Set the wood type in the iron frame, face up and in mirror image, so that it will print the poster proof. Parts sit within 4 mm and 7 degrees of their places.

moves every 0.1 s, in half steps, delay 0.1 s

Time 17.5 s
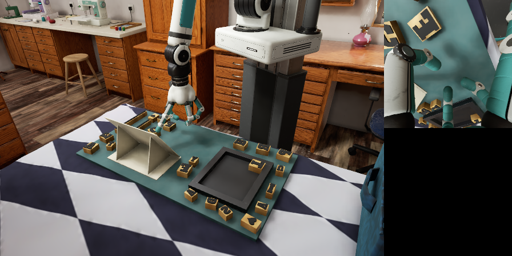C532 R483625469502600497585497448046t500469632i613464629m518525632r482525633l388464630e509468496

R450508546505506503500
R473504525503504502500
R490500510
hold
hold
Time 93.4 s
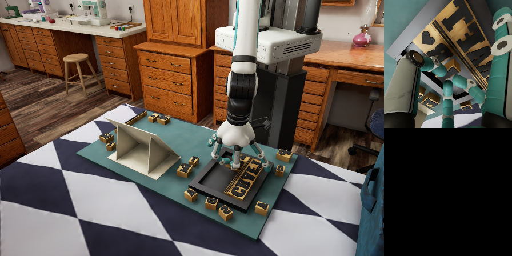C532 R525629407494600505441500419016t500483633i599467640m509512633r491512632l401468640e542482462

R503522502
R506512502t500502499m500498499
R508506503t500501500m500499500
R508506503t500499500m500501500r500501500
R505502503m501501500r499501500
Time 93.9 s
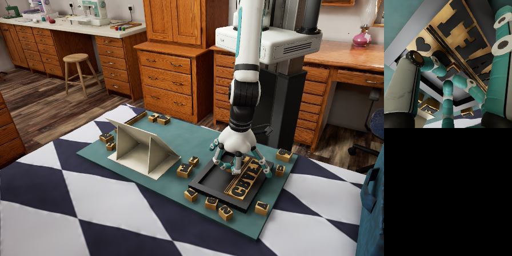C532 R527633407493600505440500420016t500483633i601467639m509512633r491512632l401468640e542486460

Rt500498500
Rm501501500r499502500
Rt500496500m502503500r498503500
Rt500496500
Ri498500501
hold
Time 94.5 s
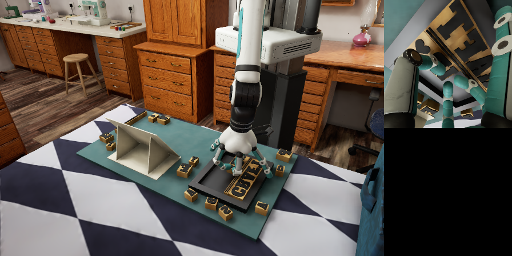C532 R527633407493600505440500420023t500479632i601467639m511515633r489515632l401468640e543486460

R500494503t500496500i502499499m503504500r497504500l496499497
R500488503t500493500i506498496m505507500r495507500l491497494
R499478504t500491500i510497492m506509500r493509501l489497492
R497468508t500494500l491497493
R484466523500502500500i506498494l495498495
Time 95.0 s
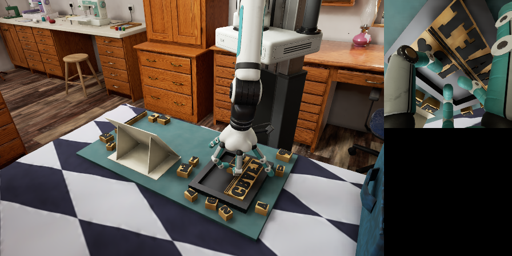C532 R527631407493600505440500420038t500472632i606465635m516521633r485521632l393465635e543485461

R467472546498502499500i504499497l497499497
R450480567l498499498
R440484585498500499500l496499496
R434490593500502497500
R433492594
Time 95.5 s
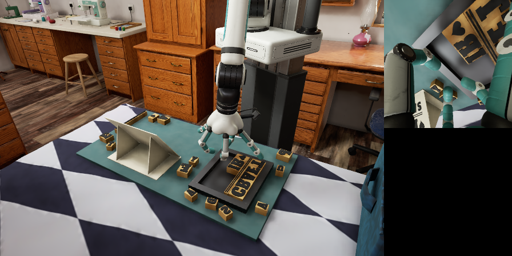C532 R517625420494600504440499420046t500469632i613463629m518525633r482525633l389464631e537475469

R431496593498502499500l497499497
R431498593l498499498
R433498594498502499500
R433498594l497499497
R433498594500500497500
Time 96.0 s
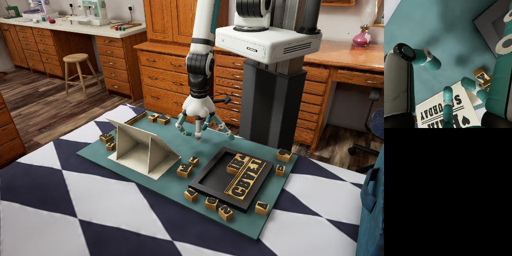C532 R499624445496600502438499421046t500469632i612464630m518525633r482525633l389464631e524469480

R431498593500500497500
R431500593498502499500
R433502594
R433504594498502499500
R434506593
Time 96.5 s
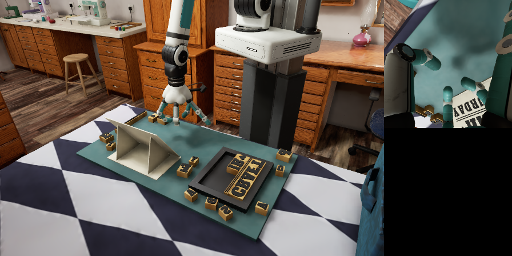C532 R481625469498600501437499422046t500469632i612464630m518525633r482525633l388464630e511468494

R437508585501502498500
R447508575501502498500
R463504552
R479502529
hold
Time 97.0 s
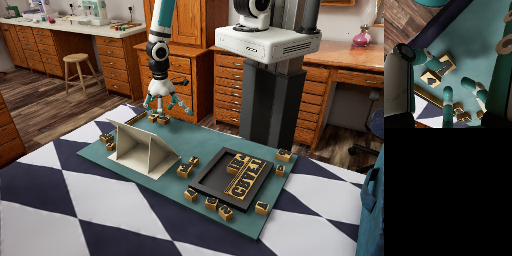C532 R465627490500600500436500423046t500469632i612464630m518525633r482525633l388464630e500470507

hold
R502498501
hold
hold
R500504500
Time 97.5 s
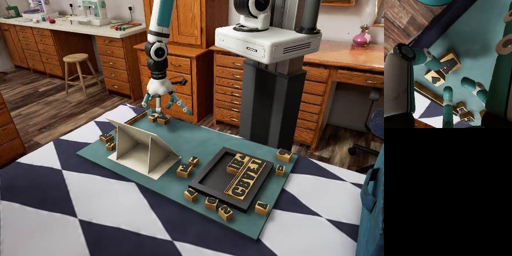C532 R465627491500600500436500423046t500469632i612464630m518525633r482525633l388464630e500470507

R500512500498498499500
R500526500
R500538500499498502500
R501534498
R500522500m499499500r501499500l499500499
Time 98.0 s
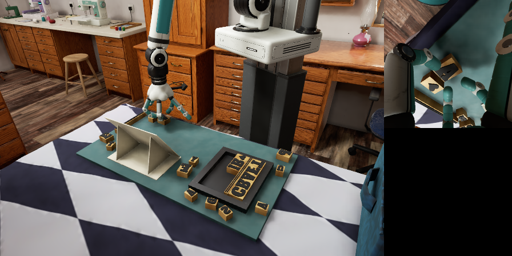C532 R465634490500600500437500422046t500469632i612464630m518525633r482525633l388464630e496474506

R500510503500500500500t500504500m497496500r503496500
Rt500507500m495493500r505493500
R502500501t500510500m497496500
Rt500506500m497496499
Rt500502499m499498498r501498498
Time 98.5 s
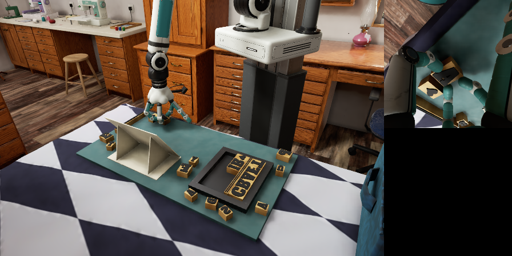C532 R465636490500600500438500422036t500474633i612464630m515522634r485522634l389464631e494477505

Rt500502498i498501502m499496498r501497497l501500501
Ri496501504l503501502
R502494501i495502505m499497498l504501503
R502486501i495501504l503501503
R503470500l506502504
R505456496
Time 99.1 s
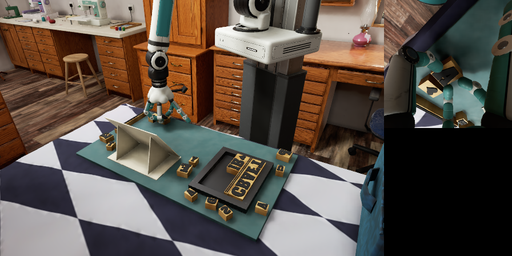C532 R465634490500600500438500422036t500473633i607465635m515521633r485521633l393465634e496474505

R516454477t500503498i497501502
R530462455500498500500i496502503l503501502
R547476430
R559484414500496500500i496501503m500497499r500498499
R562490407
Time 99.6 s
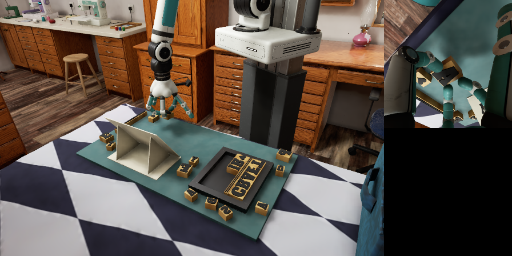C532 R471625481500600500438500421036t500473633i603467637m515521633r485521633l399467638e504468502

R563494405498496499500
R565498406498496499500
R565498406
R565498406498496499500
R563498405
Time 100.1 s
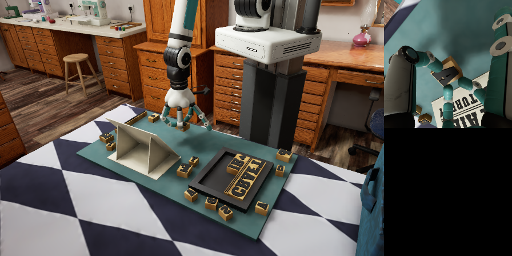C532 R487624455499600500441500420036t500473633i600467639m515521633r485521632l400467639e516469487

R563500405498496499500
R563500405
R563500405498496499500
R563500408
R562502407498496499500
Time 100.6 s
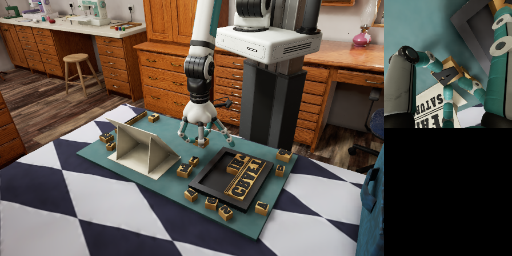C532 R504624429500600500443500418036t500473633i600467639m515521633r485521632l400467639e527473475

R563506408
R559508414498496499500
R552508424
R534504448
R519502474
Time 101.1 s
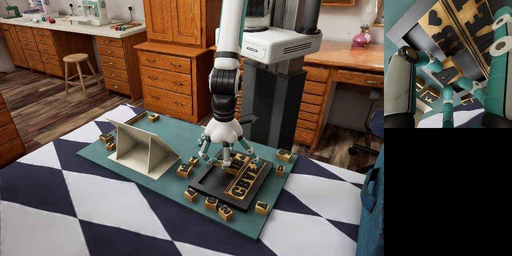C532 R520626405500600500446500416036t500473633i600467639m515521633r485521632l400467639e537482464

R509498491t500504497m501497499r499498500
R503498500
hold
hold
hold
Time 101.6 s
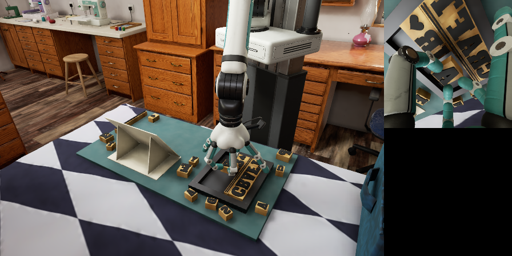C532 R522627401500600500446500416036t500474633i600467639m515521633r485521633l400467639e538484462

hold
R499496502502500501500
R499498502
R499502502503500502500
R499508502505500503500
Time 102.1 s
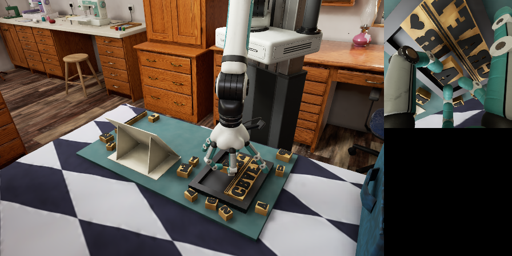C532 R522627401500600501446501416036t500474633i600467639m515521633r485521633l400467639e538485462

R499518502505500503500
R500528503
R503524502
R508514503t500503498m500498499r500498499
R509506504t500501500m500499500r500499500
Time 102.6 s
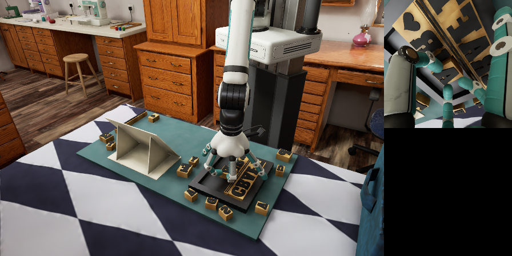C532 R522633401498600504446502416036t500474633i600467639m515521633r485521633l400467639e539489459

R508502503t500499500m500501500r500501500
Rm501501500r499501500
Rt500498500
Rt500498500m501501500r499502500
Rt500497500m502502500r498502500
Rt500497500
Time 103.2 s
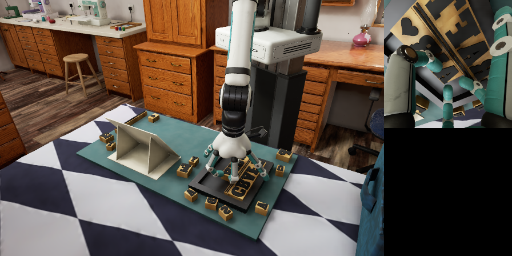C532 R523634401498600504446502416040t500472632i600467639m516522633r483523633l400467639e539489459

Rt500497500
Rm501501500r499501500
R502494501m501502500r499502500
R502488501
R499476502i501500499l498499499
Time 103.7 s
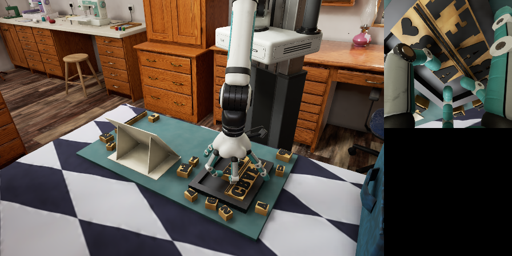C532 R523633401498600504446502416046t500469632i600467639m518525633r482525633l400467639e539489459

R493466500500504500500i507498495l493498495
R476460493497514500500i509497493r500500499l491497493
R454460482493524503500i509497492l491497493
R430458470488538503500l493498494
R412460464486548502500
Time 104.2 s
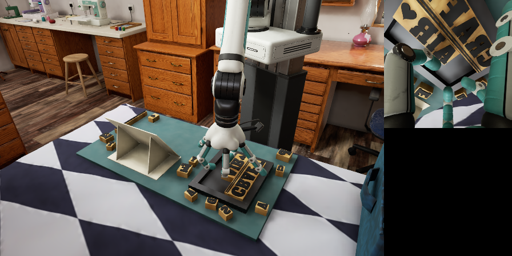C532 R514623397497600499432498427047t500469632i607465634m518525633r482525633l389464631e536484463

R403460460486552502500i507498494
R401464459484552501500
R403466458483554500500
R403470460484554498500i503499497
R403474460484552498500
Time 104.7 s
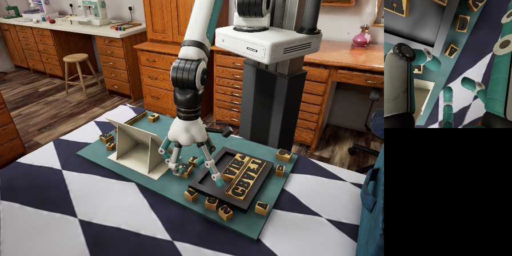C532 R490615386494599489407491464047t500469632i612463630m518525633r482525633l388464630e527486465

R404478459482550497500
R412482462482546497500
R425484471485540497500
R451488482490528497500
R474492491494514498500
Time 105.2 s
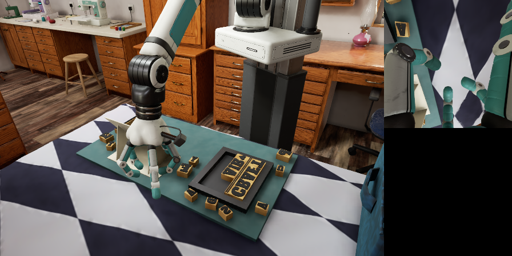C532 R466610376491597478401492508047t500469632i611464631m518525633r482525633l388464630e516496465

R492496497497504500500
hold
hold
R500498503500500500500
hold
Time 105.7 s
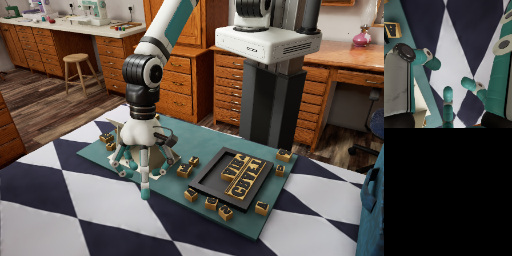C532 R465610375490597478401493510047t500469632i611464631m518525633r482525633l388464630e516497465

hold
R504502508
R508510516
R515530530
R520550544
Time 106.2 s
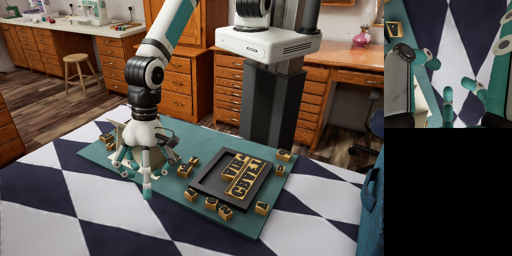C532 R466612377490597478401493510047t500469632i611464631m518525633r482525633l388464630e516496465

R522566545
R518568537l499500500
R511560523
R505546511
R502530504
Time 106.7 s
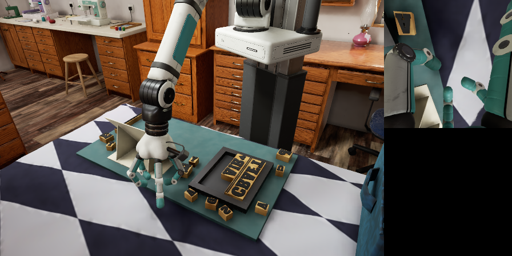C532 R470629385490597478401493510047t500469632i611464631m518525633r482525633l387464629e515498464

R500516503
R503506502
R507500500
R518496498
R527496497
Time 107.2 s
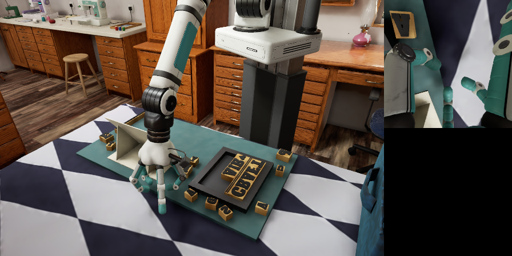C532 R471633385490597478401493510047t500469632i611464631m518525633r482525633l387464629e515501463

R530498496
R525498496
R516494499
R507490500
R500480503
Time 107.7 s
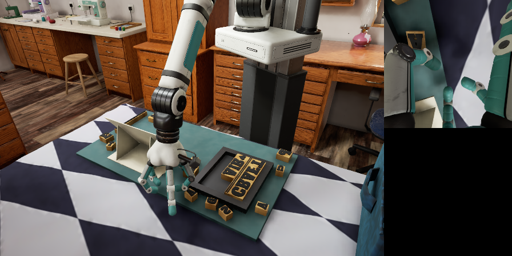C532 R477632384490597478401493510047t500469632i611464631m518525633r482525633l387464629e518500462

R498470503
R498472503
R499482504
R500490503
R500492503
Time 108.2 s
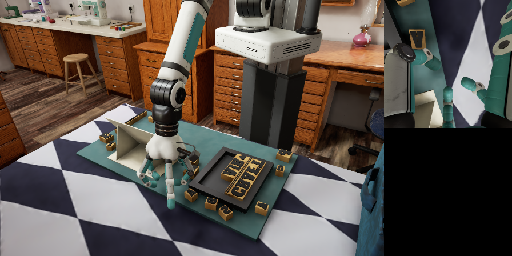C532 R477627384490597478401493510047t500469632i611464631m518525633r482525633l387464629e518496463

R502492504500502500500
R509486509504504498500
R531482522510514493500
R554480538515524489500
R570490557522530486500
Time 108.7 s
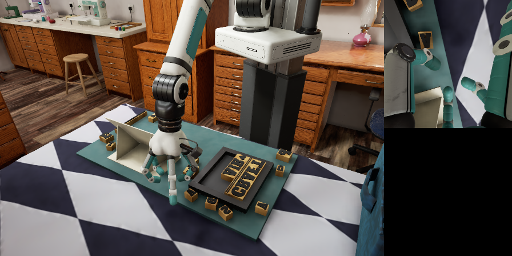C532 R481624387493598483402495517047t500469632i611464631m518525633r482525633l387464629e520494464

R572502571525532486500
R554512580520526490500
R529514580512516494500
R511512560505508496500
R503506534
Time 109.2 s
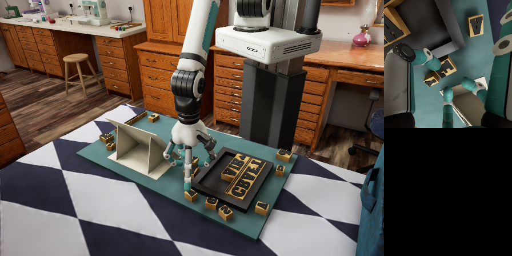C532 R495626406500600500407500537047t500469632i611464631m518525633r482525633l387464629e524487466

R500500514
hold
R500498503
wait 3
R499498502
R499500502
R497508500500504500500
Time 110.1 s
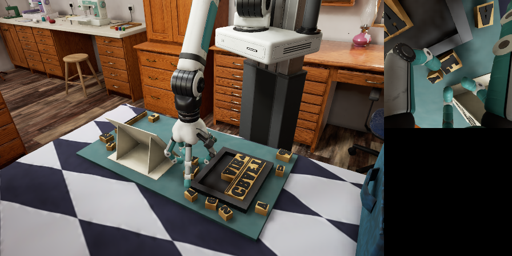C532 R495627408500600500408500538047t500469632i611464631m518525633r482525633l387464629e524485467

R496520502500506500500
R496530502
R499534502500502500500
R500526500
R502514501m498498499r501499500
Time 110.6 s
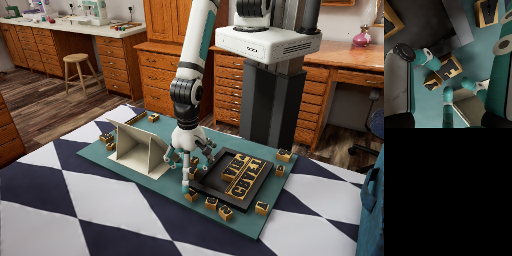C532 R494633408500600500409500541047t500469632i611464631m518525633r482525633l387464629e522490465

R500506503t500504500m496495499r503496500
Rt500507500m495492499r505493500
Rt500510500m497496500r506492500
Rt500506500m497496500r503496500
Rt500502499m499499499r500499499
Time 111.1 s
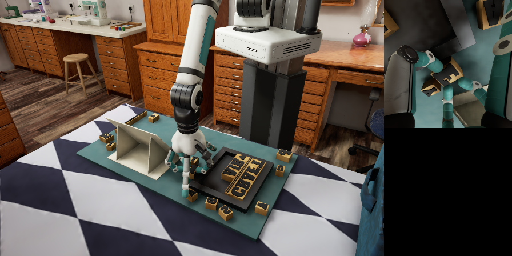C532 R494636408500600500409500541036t500473633i611464631m515521633r485521633l387464629e522492464

Rt500502498i499500501m499496498r501497497l503501503
Ri497501502l505501505
R500494503i496501503l506501505
R500484503i497501503m499497498r500497498
R502464504500498500500i494502505l504501503
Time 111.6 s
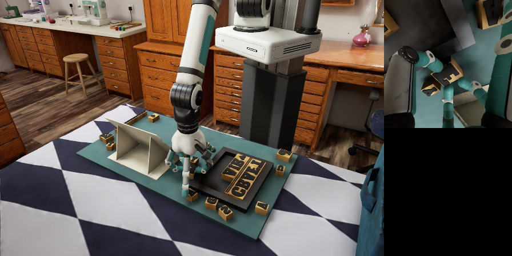C532 R494635408500600500409500541036t500473633i608465633m514521633r486521633l391465633e522492464

R503448502500492500500t500503498i494502505l504501503
R506440499500474500500i497501503r500498499l504502503
R510438497500454500500
R513434495500432500500i501500499m500498499l503501502
R515432493500418500500i502500499l503501502
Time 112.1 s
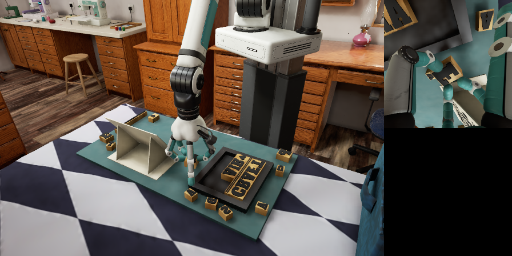C532 R495621407500600500402500517035t500473633i603466638m514521633r485521632l397467637e526481469

R516434494500412500500
R517434493500410500500
R517440493500408500500
R517448493500408500500
R516466494500410500500
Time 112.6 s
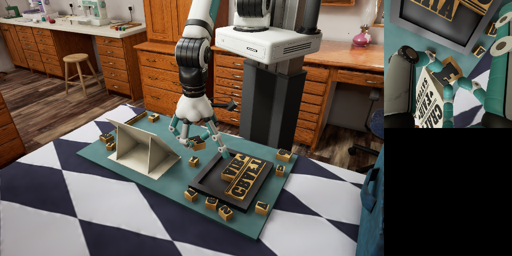C532 R499605405500600500420500439035t500473633i605466636m514521633r485521632l399467639e531472474

R517480493500410500500
R519494494500410500500
R517496493500410500500
R516498494500410500500
R516498494500408500500t500504497i499500500m501497499r499498500l501500501
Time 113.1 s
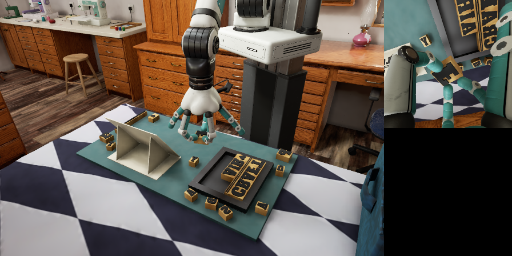C532 R503602403500600500483500401035t500473633i605466636m514521633r485521632l400467639e533471474

R519498494500408500500
R519498494500410500500i498500501
R517498493500410500500i496501503
R517498493500410500500l499500499
R517500493500410500500
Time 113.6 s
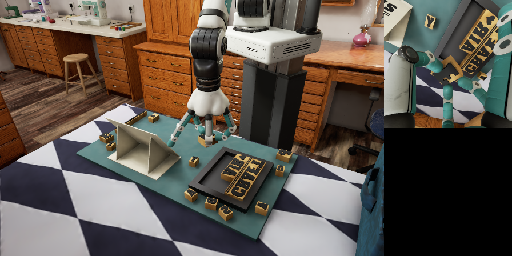C532 R508602400500600500562500421036t500473633i603466637m515521633r485521633l400467640e535472473

R516504494500408500500
R516516494499408502500l501500500
R517530493499410502500
R519546494500410500500
R517558493500408500500
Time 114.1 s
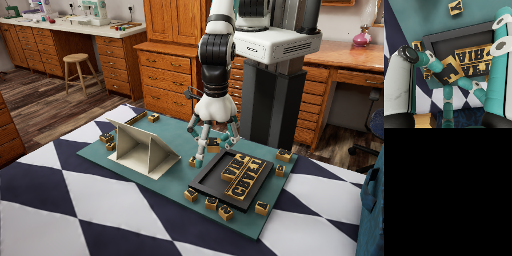C532 R512605398500600500600500493036t500473633i600467639m515521633r485521633l401468639e536474470

R517562493498408499500
R516562494498410499500
R515558496499418502500
R513550495499428502500
R511532498500452500500
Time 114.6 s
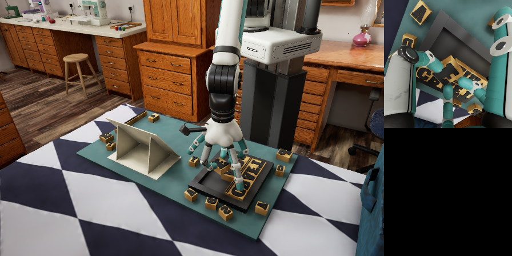C532 R517623395500600500568500573036t500473633i600467639m515521633r485521633l401468639e537486461

R506516499498474499500
R502504501
R500500503500498500500
hold
hold
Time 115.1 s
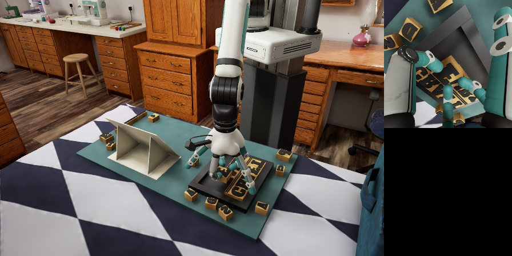C532 R518627395500600500554500584036t500473633i600467639m515521633r485521633l401468639e536488460

R502496504497500498500
R502498504495500497500
R501502506493502493500
R502508504491504489500
R500516503
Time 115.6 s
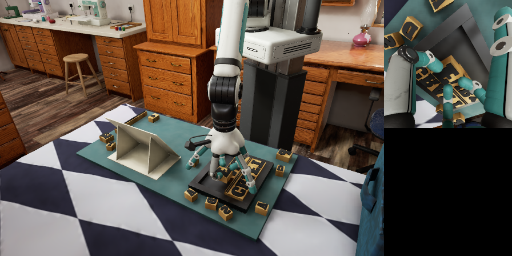C532 R518627395503600497555501584036t500473633i600467639m515521633r485521633l401468639e536487461

R500522503495502497500
R503520502
R508512503t500503499m500498499r500498499
R509504501t500501500m500499500r500499500
R508502503t500499500m500501500r500501500
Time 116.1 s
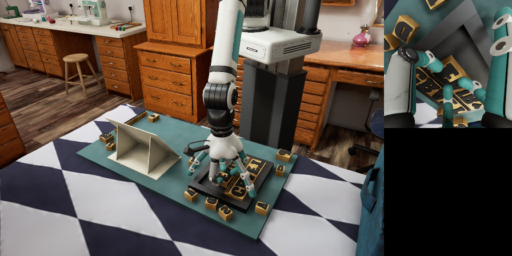C532 R519632395507600493556502583036t500473633i600467639m515521633r485521633l401468639e534490460

Rm501501500r499501500
R502498504t500499500
Rt500498500m501502501r499502500
Rt500497500m502503501r498502500
Rt500498500m502504501
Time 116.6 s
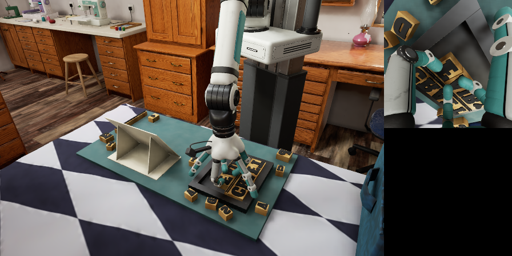C532 R520633395507600493556502583039t500471633i600467639m515521633r484522633l401468639e535490460

Rm503504501
hold
R500494503
R500488503t500503500i513496490m500499500r502498499l486496490
R499478504t500503499i512496491m499498499l487496491
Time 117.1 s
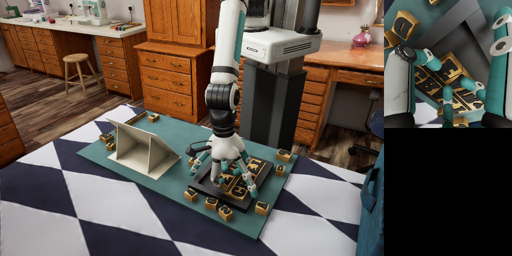C532 R520632395507600493556502583044t500470633i600467639m518525633r482524633l401468639e535490460

R495466511500504500500t500503498i505498496m498497498r502498498l494498496
R482462529501512498500t500502500i504499496m498498500r501499500l496499496
R467462553503522500500t500502499i501500499m499499499r501499499l499500499
R451462576503534500500t500500501i504499497m500500501r500500501l496499496
R442464591504542501500m500499500l497499498
